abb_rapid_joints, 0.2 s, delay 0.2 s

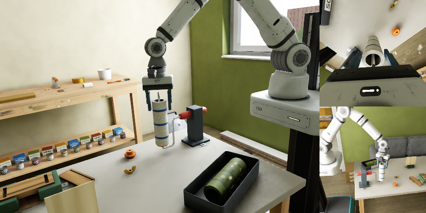R joints 17 33 101 0 46 -75, 578 -157 198, 0 0 -100, 85 -53 0, 67. Torso joints 570. Base. Camera 951 632 467, -41 -86 -29, -89 45 -8
MoveAbsJ [16.8,33.2,101.2,-0.3,45.6,-74.5], vmax, fine, tool0;
g_MoveTo 67.0;
Set_torso [569.5];
Set_base [0.0,0.0,0.0];

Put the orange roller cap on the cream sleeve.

MoveAbsJ [16.7,29.1,98.2,-0.4,52.8,-74.5], vmax, fine, tool0;
Set_base [0.2,0.0,0.0];
